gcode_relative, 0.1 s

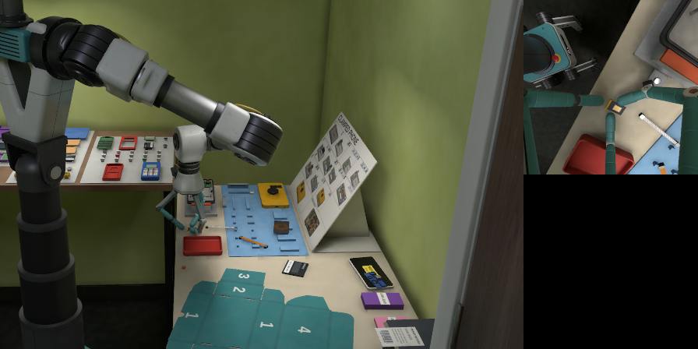R 337 -202 780, 0 1 -100, 64 -77 0, 23, tips 0 -18 167, 16 9 167, -16 9 167. Base. Camera -912 -1261 1677, 77 50 -39, 56 -82 4

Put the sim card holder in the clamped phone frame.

G91 G1 X0.0 Y0.0 Z3.1 A0.0 B0.0 C0.0 S23.7
